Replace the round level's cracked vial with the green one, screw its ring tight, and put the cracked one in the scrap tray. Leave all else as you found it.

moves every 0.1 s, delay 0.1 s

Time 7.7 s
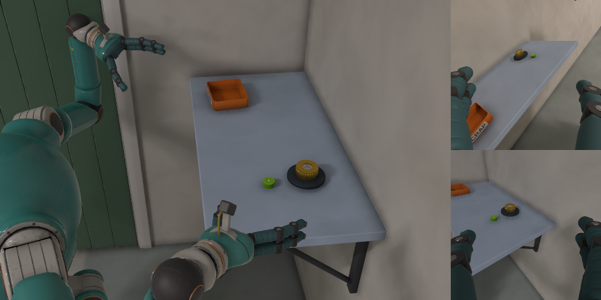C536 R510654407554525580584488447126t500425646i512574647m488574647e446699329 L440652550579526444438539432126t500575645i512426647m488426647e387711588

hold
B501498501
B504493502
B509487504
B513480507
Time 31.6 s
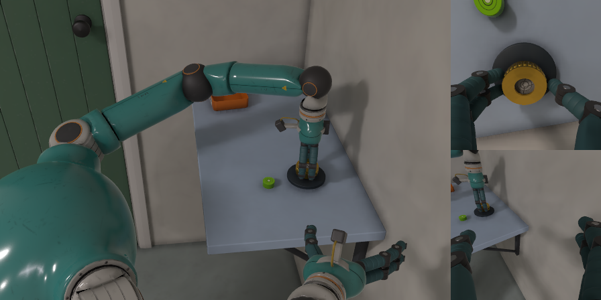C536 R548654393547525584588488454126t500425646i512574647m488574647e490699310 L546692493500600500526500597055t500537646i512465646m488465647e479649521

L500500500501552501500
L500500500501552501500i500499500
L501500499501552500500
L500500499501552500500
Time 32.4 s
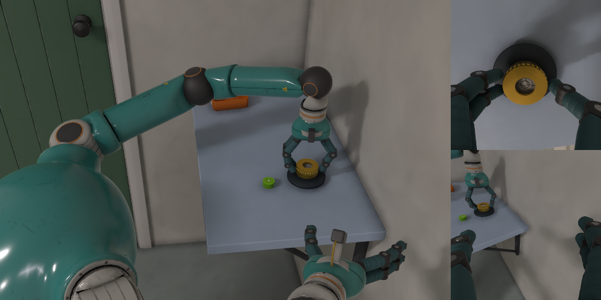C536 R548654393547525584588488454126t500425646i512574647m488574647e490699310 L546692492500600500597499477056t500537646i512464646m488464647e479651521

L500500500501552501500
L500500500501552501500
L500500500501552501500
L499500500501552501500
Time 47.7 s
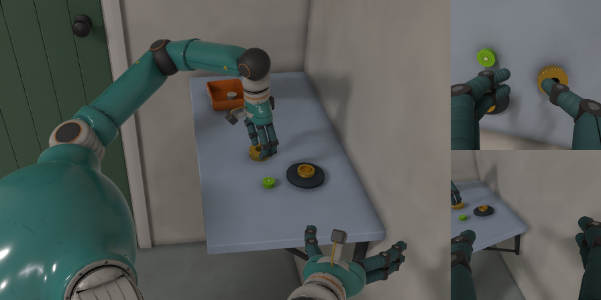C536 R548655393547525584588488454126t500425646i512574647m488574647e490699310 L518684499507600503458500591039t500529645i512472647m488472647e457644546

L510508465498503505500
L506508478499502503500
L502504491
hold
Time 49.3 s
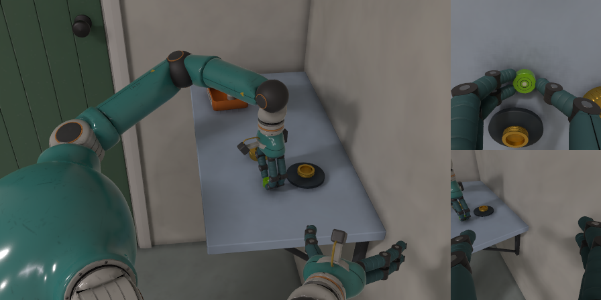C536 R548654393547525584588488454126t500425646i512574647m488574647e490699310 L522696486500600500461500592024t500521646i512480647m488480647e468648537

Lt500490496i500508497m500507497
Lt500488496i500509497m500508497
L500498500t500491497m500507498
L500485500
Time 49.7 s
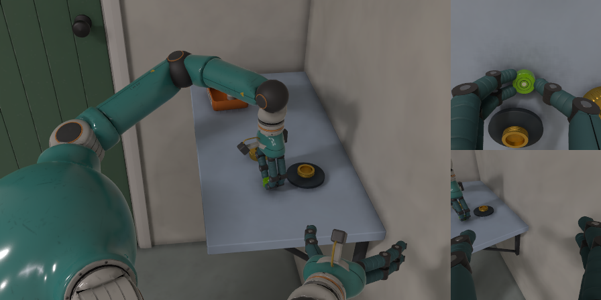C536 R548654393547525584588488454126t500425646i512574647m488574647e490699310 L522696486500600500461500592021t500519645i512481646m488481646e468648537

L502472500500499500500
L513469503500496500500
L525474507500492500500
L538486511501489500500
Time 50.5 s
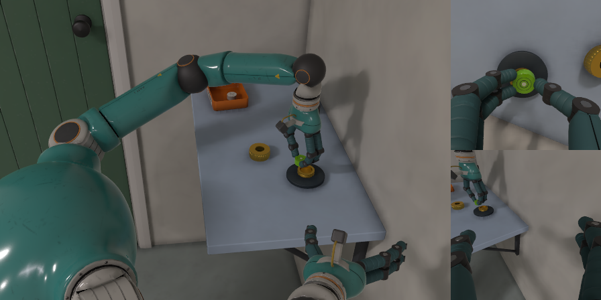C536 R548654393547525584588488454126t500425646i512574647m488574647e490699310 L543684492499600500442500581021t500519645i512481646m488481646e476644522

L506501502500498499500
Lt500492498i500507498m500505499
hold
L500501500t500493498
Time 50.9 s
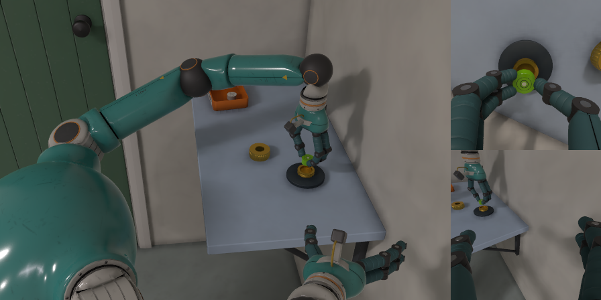C536 R548654393547525584588488454126t500425646i512574647m488574647e490699310 L545685493500600500439500579021t500519645i512481646m488481646e478644519

L499505500i500506498
L499510501t500494498m500504499
L499511501
L500510500i500505498
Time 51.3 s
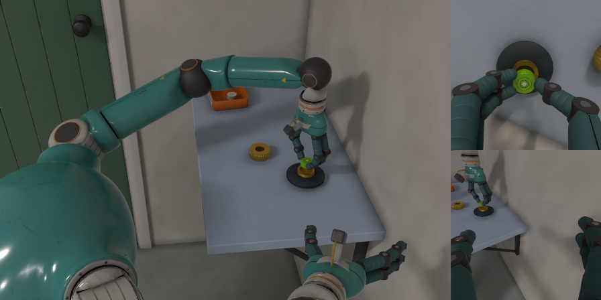C536 R548654393547525584588488454126t500425646i512574647m488574647e490699310 L545687493500600500439500579021t500519645i512481646m488481646e478645520

L500507500t500495498
L500506500m500503499
L500506500
L500506500t500495498i500504499
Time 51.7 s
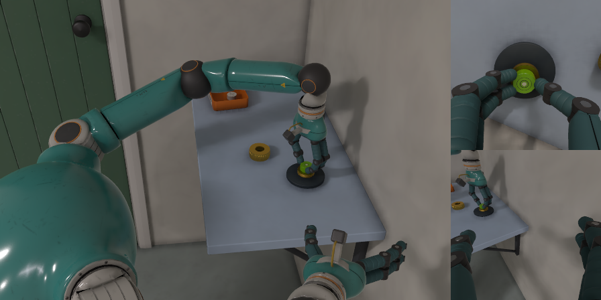C536 R548654393547525584588488454126t500425646i512574647m488574647e490699310 L545691493500600500439500579021t500519645i512481646m488481646e478647521

L500504500t500498500i500501500m500501500
L500502500t500501500i500499500m500499500
Lt500502500i500497500m500497500
Lt500503500i500496500m500496500
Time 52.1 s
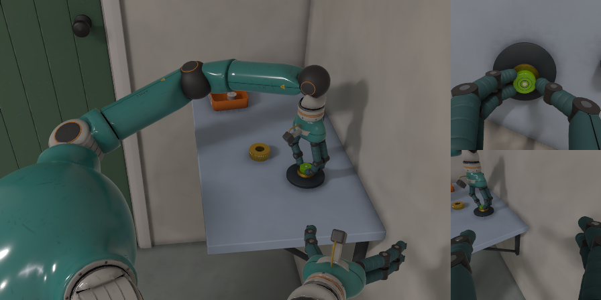C536 R548654393547525584588488454126t500425646i512574647m488574647e490699310 L545692493501600500439500579023t500521646i512481646m488480646e478648522

Lt500504500i500494501m500495501
Lt500505500i500492501m500493501
Lt500501500i500495502m500495501
L499494501t500508500i500487501m500486501
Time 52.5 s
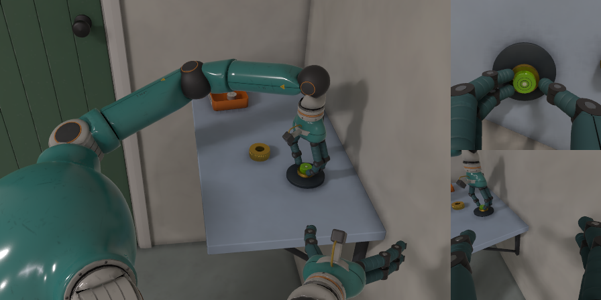C536 R548654393547525584588488454126t500425646i512574647m488574647e490699310 L545692493501600500439500579032t500526646i512476646m488477646e478648522

L497481502t500512500i500488500m500486500
L488478510i500491500m500490500
L476488521m500496500
L468497528500500501500i500499500
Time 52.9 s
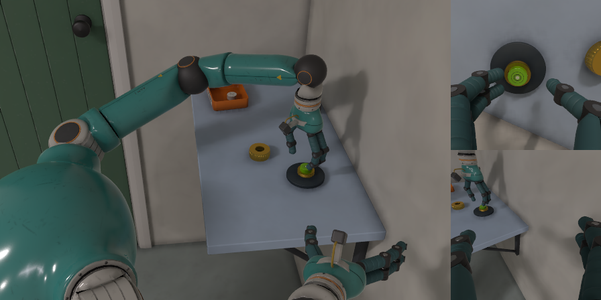C536 R548654393547525584588488454126t500425646i512574647m488574647e490699310 L542685496501600500439500579055t500536646i512464647m488463647e476645523

L465500529
L465501528
L465502529e468500533
L470502526e472500526
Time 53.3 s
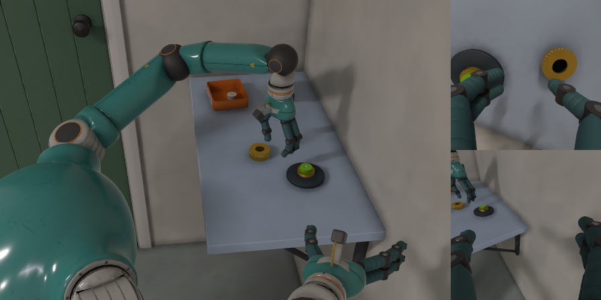C536 R548654393547525585588488454126t500425646i512574647m488574647e490699310 L527685509500600501439500579057t500537646i512464647m488463647e464645540

L476502520e477500519
L485502512
L494501505500500501500
hold
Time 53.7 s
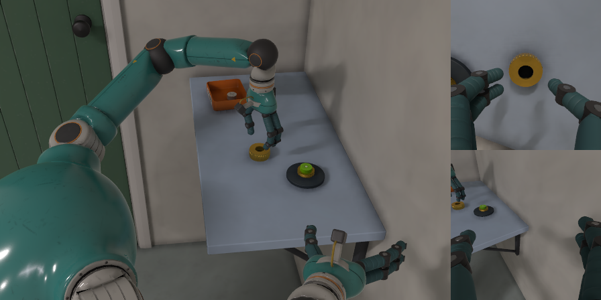C536 R548654393547525584588488454126t500425646i512574647m488574647e490699310 L518686516500600500439500579057t500537646i512464647m488463647e454645549

hold
L501502500
L500513500499499500500
L500523499
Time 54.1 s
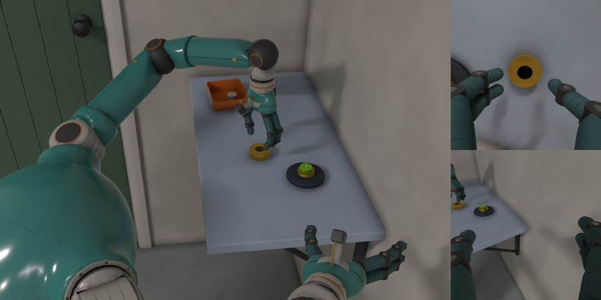C536 R548654393547525584588488454126t500425646i512574647m488574647e490699310 L518687516500600500439500579057t500537646i512464647m488463647e454645549

L500525500
L500520500t500496500i500505500m500504500
L500511500t500495500m500505500
L500504500t500495500i500505500m500505500
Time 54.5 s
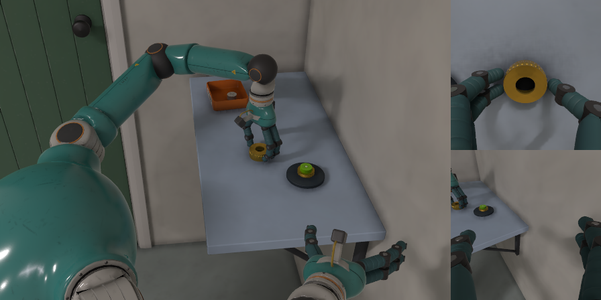C536 R548654393547525584588488454126t500425646i512574647m488574647e490699310 L518696516499600500438500579054t500536646i512466647m488465647e453649551

Lt500495500i500505500m500506500
Lt500492499i500506499m500506499
Lt500485496i500512497m500511497
Lt500480494i500515496m500515496
L500498500t500483495i500513497m500512497
L500485500i500514497m500513497
L503472498t500484496i500513497m500512497
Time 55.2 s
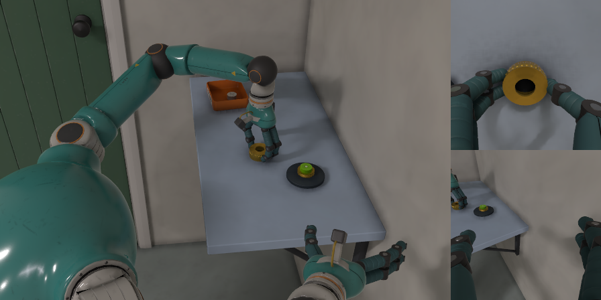C536 R548654393547525584588488454126t500425646i512574647m488574647e490699310 L518697516500600500438500579045t500531645i512469647m488469647e453649551

L515472490t500485496i500512497
L529480483m500511498
L539489477t500486497i500512498
L543496475
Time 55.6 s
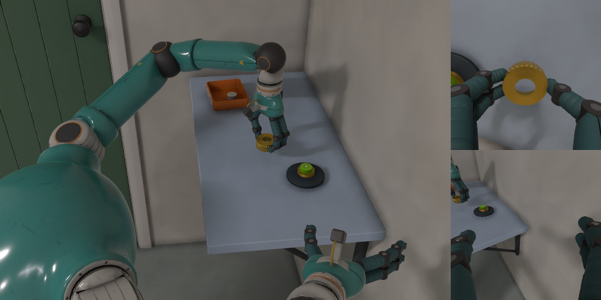C536 R548654393547525584588488454126t500425646i512574647m488574647e490699310 L524686512499600499439500579045t500531645i512469647m488469647e459646545

L544500474501501499500
L543501475
L537501478i500511498m500510498
L528502483t500487497
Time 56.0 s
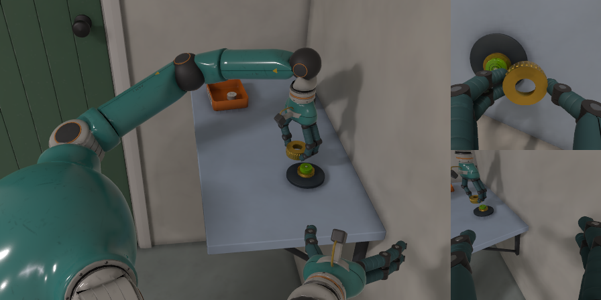C536 R548654393547525584588488454126t500425646i512574647m488574647e490699310 L543686501499600499439500579045t500532646i512469647m488469647e475646526

L515502491
L505501497
hold
hold
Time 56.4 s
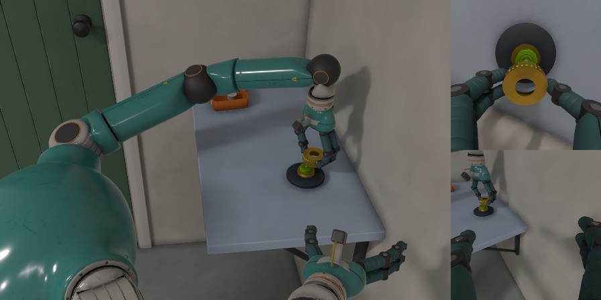C536 R548654393547525584588488454126t500425646i512574647m488574647e490699310 L550687496499600499439500579045t500532646i512469647m488469647e480647515

L497500497
L494501494
L492503494499500502500
L492504495497500504500
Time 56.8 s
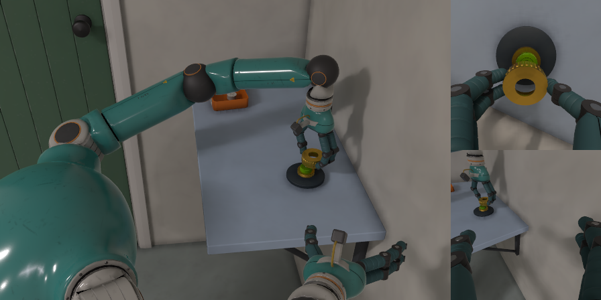C536 R548654393547525584588488454126t500425646i512574647m488574647e490699310 L549687495500600500439500579045t500532646i512469647m488469647e480646516

L495505496496500505500
L498506498496500505500
L499506499
L500506500499500502500
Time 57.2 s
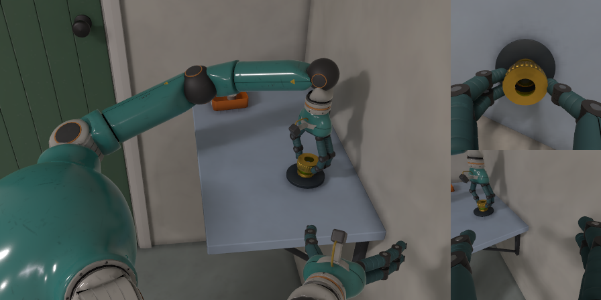C536 R548654393547525584588488454126t500425646i512574647m488574647e490699310 L547689493493600495439500579045t500532646i512469647m488469647e480648516

L499504499
L498502498
L497501498502500498500
L497501498503500495500
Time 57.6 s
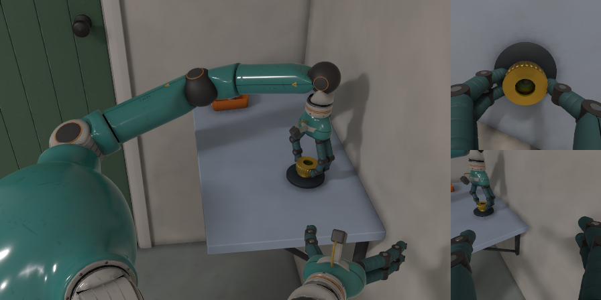C536 R548654393547525584588488454126t500425646i512574647m488574647e490699310 L546691493491599494439500579045t500532646i512469647m488469647e481649516

L498502499504500494500
L499503499504500494500
hold
hold
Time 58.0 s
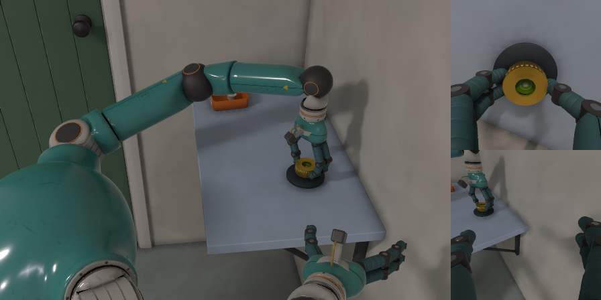C536 R548654393547525584588488454126t500425646i512574647m488574647e490699310 L545692493500600500439500579045t500532646i512469647m488469647e478648521

L500501500500501500500
hold
hold
L500502500500511501500
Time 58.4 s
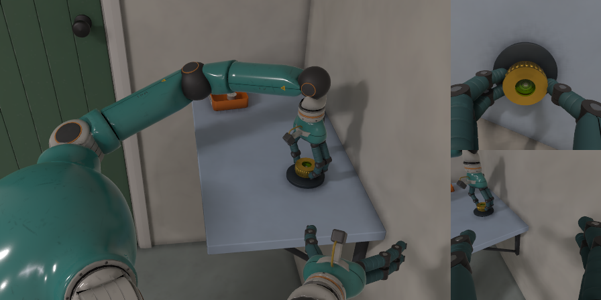C536 R548654393547525584588488454126t500425646i512574647m488574647e490699310 L545692493501600500440500580045t500532646i512469647m488469647e478648522

L500502500501524501500
L500502499501537501500
L500502499501547501500
L501502500501552501500
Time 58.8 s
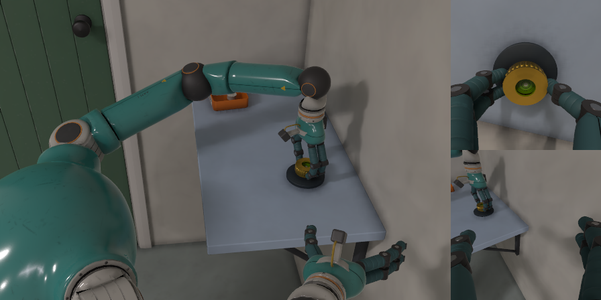C536 R548654393547525584588488454126t500425646i512574647m488574647e490699310 L545692493501600500468500595045t500532646i512470647m488469647e478649522

L501502500502553501500
L501502499502553502500
L501502499502553502500
L501502499501552501500
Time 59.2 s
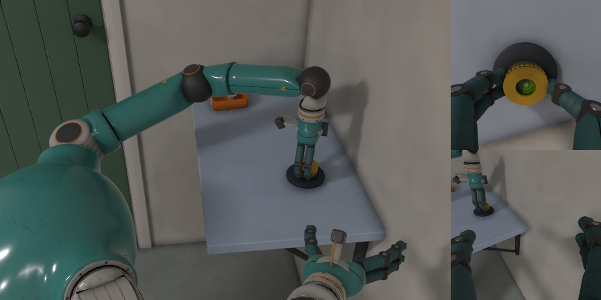C536 R548654393547525584588488454126t500425646i512574647m488574647e490699310 L545692493500600500542500591045t500532646i512470647m488469646e479650522

L501502499501553501500e500500500
L501502499502553501500
L501502499502553501500
L501502498501553501500
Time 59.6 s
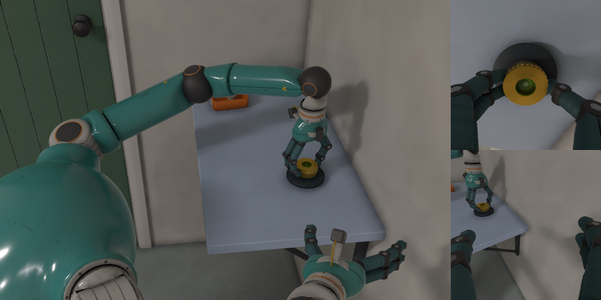C536 R548654393547525584588488454126t500425646i512574647m488574647e490699310 L546692493500600500594500535045t500532646i512470647m488469646e479650521

L501502498501552501500
L500502498501552501500
L500501498501553501500
L500501498501553501500
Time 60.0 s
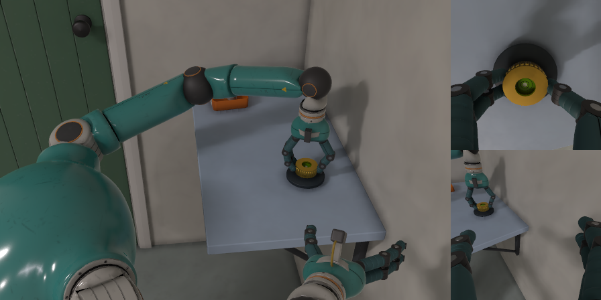C536 R548654393547525584588488454126t500425646i512574647m488574647e490699310 L546692493500600500592500460045t500532646i512469647m488469646e479651521

L500501498501553501500
L500501498501553501500
L500501498501553501500
L500501499501553501500
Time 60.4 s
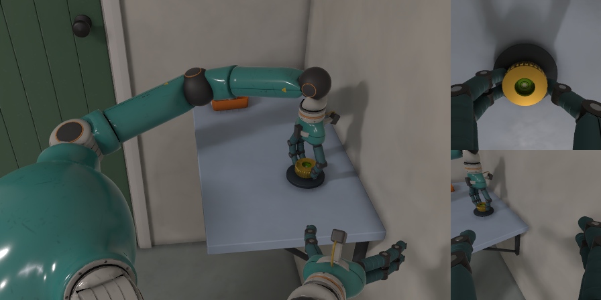C536 R548654393547525584588488454126t500425646i512574647m488574647e490699310 L546692492500600500537500407045t500531645i512469647m488469647e479652522

L499501499502552501500
L499501499502552501500
L500501499501552502500
L500501499501553502500
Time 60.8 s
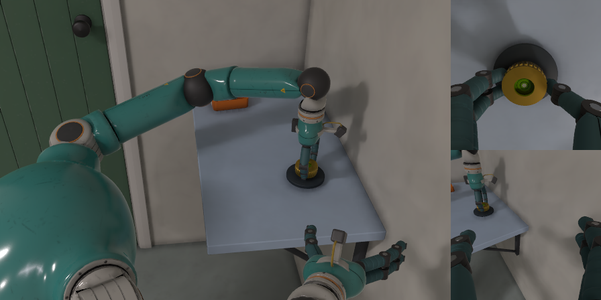C536 R548654393547525584588488454126t500425646i512574647m488574647e490699310 L545693492501600500461501408045t500531645i512469647m488468647e479653522

L500501499502553501500
L500501500502552501500
L500501500501550501500
L500501499501542501500
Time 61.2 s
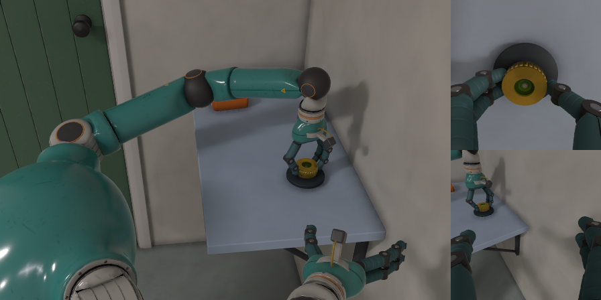C536 R548654393547525584588488454126t500425646i512574647m488574647e490699310 L545693493500600500408500462045t500531645i512469647m488468647e480654522

L501501499501531500500t500492499i500509498m500508499
L501501499501516500500t500497500i500503500m500503500
L500500499500502500500t500501500i500499500m500499500
L500500499500488499500t500502500i500497500m500498500
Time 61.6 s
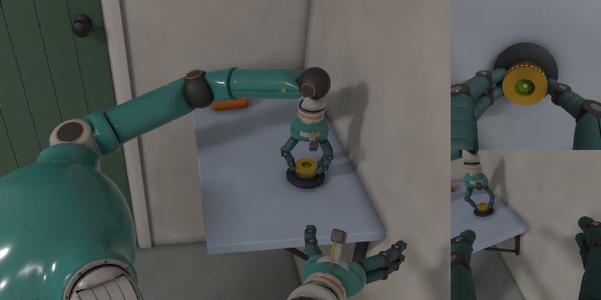C536 R548654393547525584588488454126t500425646i512574647m488574647e490699310 L545693493500600501400500507046t500532646i512469647m488468647e480654522

L500499499499476499500t500503500i500496500m500496500
L500499500499463499500t500503500i500495500m500496500
L501499500499453499500t500504500
L501500500499449499500t500503500i500498500m500499500
